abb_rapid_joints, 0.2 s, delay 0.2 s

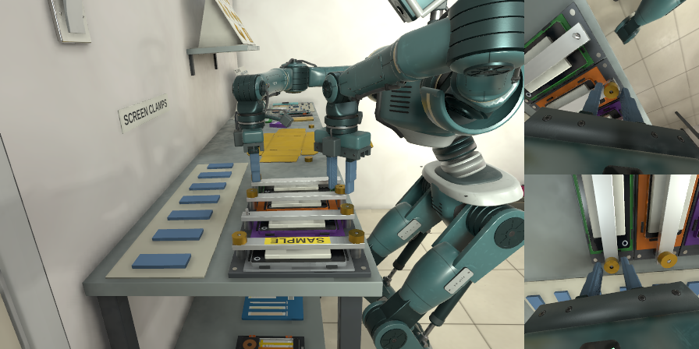R joints 93 -5 -91 62 -86 90 -114, 492 85 56, 0 0 -100, -1 100 0, 33. L joints 126 56 -125 137 -79 73 113, 308 203 57, 0 -1 -100, -64 77 -1, 33. Torso joints 294. Base. Camera 487 897 343, -1 -94 -34, -100 4 -7
T_ROB_R: MoveAbsJ [93.3,-4.9,-91.2,62.1,-86.3,90.4,-113.6], vmax, fine, tool0;
T_ROB_R: g_MoveTo 33.5;
T_ROB_L: MoveAbsJ [126.0,56.0,-124.5,137.1,-78.6,73.2,113.5], vmax, fine, tool0;
T_ROB_L: g_MoveTo 33.0;
Set_torso [293.5];
Set_base [0.0,0.0,0.0];

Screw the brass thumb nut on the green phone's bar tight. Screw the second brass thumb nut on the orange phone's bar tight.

T_ROB_R: MoveAbsJ [92.8,-5.0,-90.8,61.9,-87.0,90.6,-155.3], vmax, fine, tool0;
T_ROB_R: g_MoveTo 13.5;
T_ROB_L: MoveAbsJ [125.6,56.1,-124.3,137.4,-79.5,73.2,155.7], vmax, fine, tool0;
T_ROB_L: g_MoveTo 14.0;
Set_torso [294.9];
